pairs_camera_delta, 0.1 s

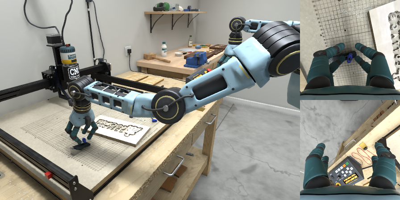R 404 -145 1002, 1 92 40, -98 9 -18, 112, tips 19 -66 131, 19 66 131, -19 66 131, -19 -66 131. L -265 140 775, -19 81 55, 70 -28 66, 23, tips 19 19 131, 19 -20 131, -19 -20 131, -19 20 131. Camera 481, 0 -92 -40

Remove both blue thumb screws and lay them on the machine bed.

R: position x=+0 y=+0 z=+0 rotation rx=+0.0 ry=+0.0 rz=+0.1 | L: position x=-2 y=+1 z=-2 rotation rx=+0.7 ry=-10.4 rz=-3.8 grip=-9 thumb thumb_x=+0 thumb_y=-5 thumb_z=+0 index index_x=+0 index_y=+4 index_z=+0 middle middle_x=+0 middle_y=+5 middle_z=+0 ring ring_x=+0 ring_y=-4 ring_z=+0
